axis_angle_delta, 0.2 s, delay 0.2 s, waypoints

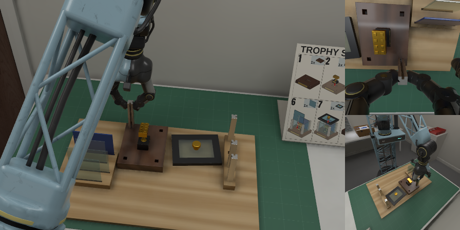R 750 55 143, -2 5 -100, -17 98 5, 9, tips 0 -17 175, 30 94 176, 0 15 178, -30 95 176. Camera -83 -277 963, 70 17 -70, 27 -96 3

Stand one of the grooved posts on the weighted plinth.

position: 0.0 0.0 -0.8; rotation: 0.03 -0.87 -0.49 0.4; gripper: 0.0; thumb: 0.0 2.7 -1.4; index: 0.0 0.0 0.0; middle: 0.0 -4.2 -2.6; ring: 0.0 0.0 0.0
